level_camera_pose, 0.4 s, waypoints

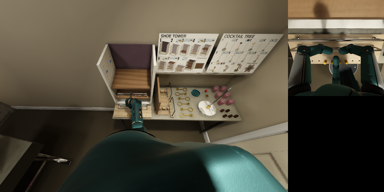R -117 854 456, 1 97 25, 86 12 -50, 20, tips 0 -19 137, 15 9 137, -16 9 137. Base. Head -23 56. Camera 931, 0 83 56, 100 0 0
R471713364501597525586512450020t500500500i500500500m500500500 B500500500 E500500

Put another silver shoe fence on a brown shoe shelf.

R471720365501597525586512450019i500501500
